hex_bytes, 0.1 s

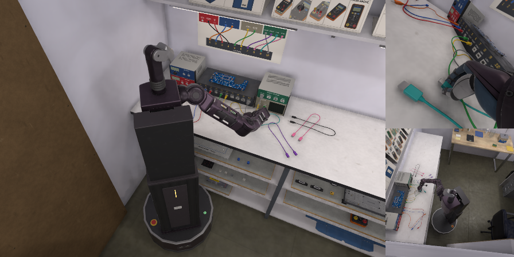R 300 1312 1160, -13 99 -4, -44 -2 90, 9, tips 13 30 104, 17 53 106, 3 51 105, -11 46 103, -23 47 92. Base. Camera 2125, -2 76 65, 100 3 0

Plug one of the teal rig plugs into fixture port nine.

7E88097FD800800800E4D7F376682780E85B80D7FF84080D80081A7F480D80E800800800800
